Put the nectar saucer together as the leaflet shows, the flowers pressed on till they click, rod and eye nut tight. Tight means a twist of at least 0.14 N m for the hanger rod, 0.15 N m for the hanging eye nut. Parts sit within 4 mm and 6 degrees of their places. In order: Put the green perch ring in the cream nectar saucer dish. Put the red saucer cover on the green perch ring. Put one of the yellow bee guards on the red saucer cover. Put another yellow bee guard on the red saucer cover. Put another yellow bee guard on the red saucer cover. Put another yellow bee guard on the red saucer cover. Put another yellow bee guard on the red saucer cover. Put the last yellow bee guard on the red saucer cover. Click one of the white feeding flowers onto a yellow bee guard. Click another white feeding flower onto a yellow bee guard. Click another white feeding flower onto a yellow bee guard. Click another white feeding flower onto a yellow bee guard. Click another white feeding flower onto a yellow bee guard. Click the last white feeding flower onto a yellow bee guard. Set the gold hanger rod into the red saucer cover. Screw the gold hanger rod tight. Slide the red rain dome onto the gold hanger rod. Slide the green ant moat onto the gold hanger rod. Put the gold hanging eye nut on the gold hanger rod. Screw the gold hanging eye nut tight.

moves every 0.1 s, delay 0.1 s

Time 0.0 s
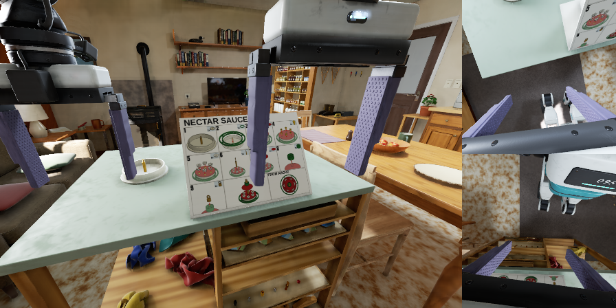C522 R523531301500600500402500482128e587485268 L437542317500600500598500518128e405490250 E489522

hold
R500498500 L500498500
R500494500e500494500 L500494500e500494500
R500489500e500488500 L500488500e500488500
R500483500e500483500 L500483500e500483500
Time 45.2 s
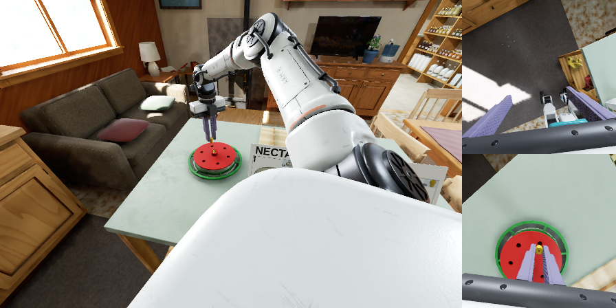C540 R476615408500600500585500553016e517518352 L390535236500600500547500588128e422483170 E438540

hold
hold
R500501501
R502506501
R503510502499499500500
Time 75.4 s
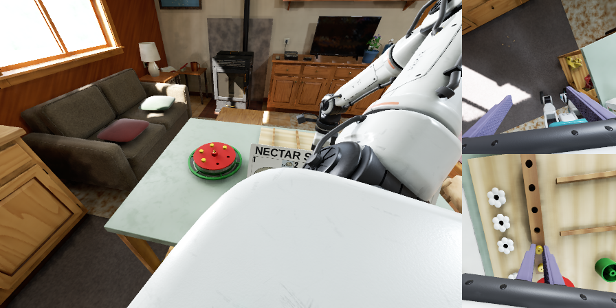C540 R578627376501600500546500589017e581504325 L390535237500600500547500588128e422483170 E438540

hold
hold
R500492500
R500483500
R499470500
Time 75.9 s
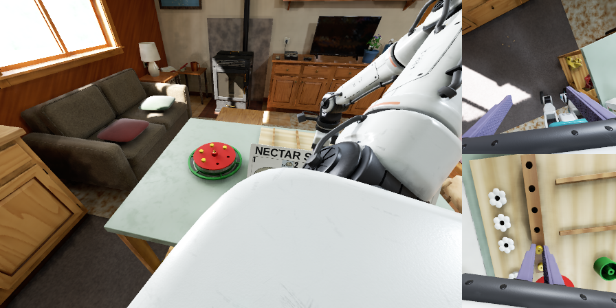C540 R578623376501600500546500589016e581502323 L390535236500600500547500588128e422483170 E438540

R495462501
R480468503
R464481506
R453493508
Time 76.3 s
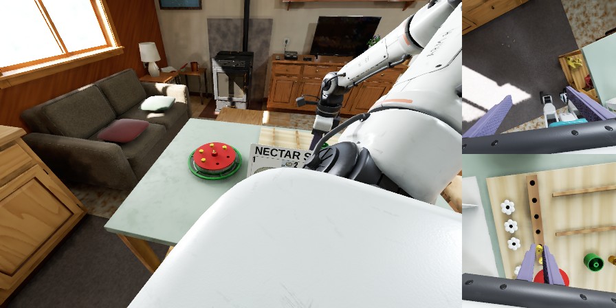C540 R569610378501600500546499589016e578495320 L390535237500600500547500588128e422483170 E438540

R447499509
R445500509
R446500508500500501500
R446500509
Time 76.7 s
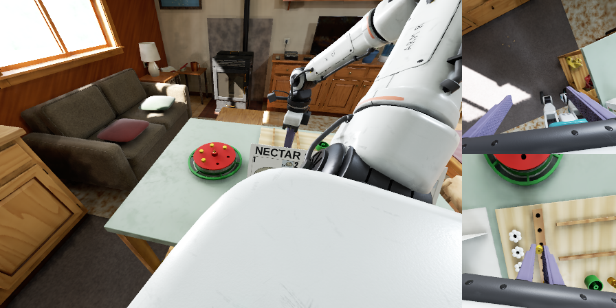C540 R546610381501600499546500589016e569495328 L390535237500600500547500588128e422483170 E438540

R446500509
R446500509
R446500509
R446500509e474511520
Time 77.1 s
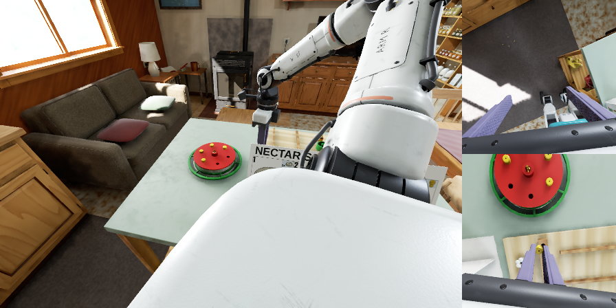C540 R522610386501600499547500589016e559499338 L390535237500600500547500588128e422483170 E438540

R446501509e471511519
R447504509
R452507508
R467512506
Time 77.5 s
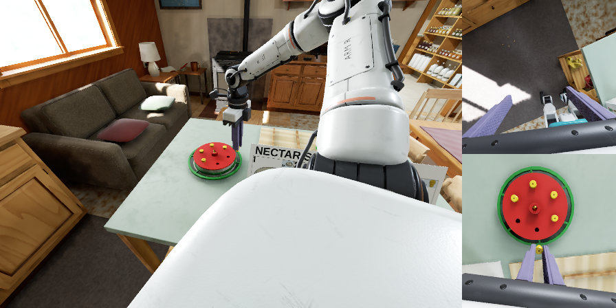C540 R500611389502600499547500588016e545505346 L390535236500600500547500588128e422483170 E438540

R483514503
R494509501
hold
R500500500
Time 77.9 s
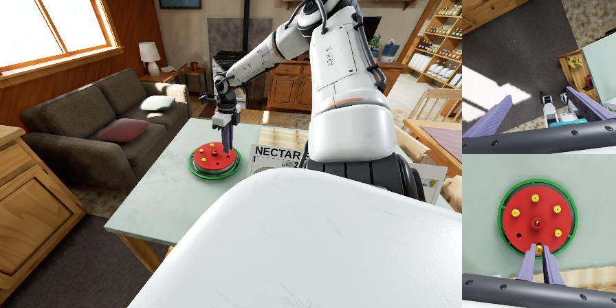C540 R495615390501600500547500588016e542507348 L390535237500600500547500588128e422483170 E438540

hold
R500501500
R500505500
R500510500
R500512500
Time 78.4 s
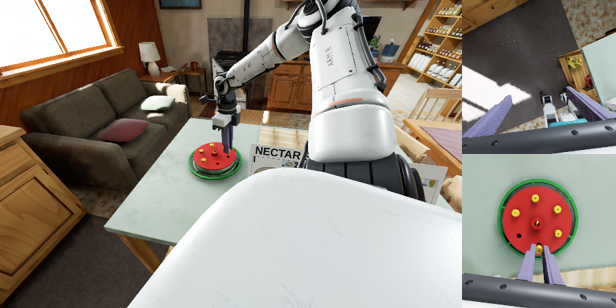C540 R495617390501600499546500589016e541508349 L390535237500600500547500588128e422483170 E438540

R500511501
R500511501
R500511500
R500508500
